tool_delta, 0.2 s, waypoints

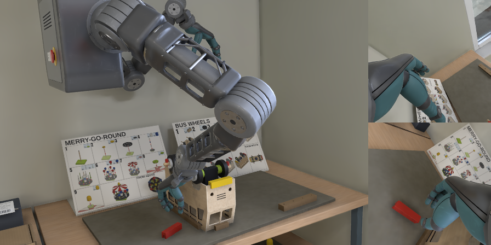R -61 498 1130, 14 97 18, -77 -1 64, 32, tips 15 24 124, 24 70 125, 6 70 125, -10 40 66. L 79 37 1456, 0 100 0, -89 0 -45, 96, tips 15 12 123, 21 -106 124, 4 -106 125, -13 -107 122. Base. Camera 589, -1 19 98, 100 6 0

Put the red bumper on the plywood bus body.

R506500527500499498501t500500500m500500500r500500500 L500500500 B500500500
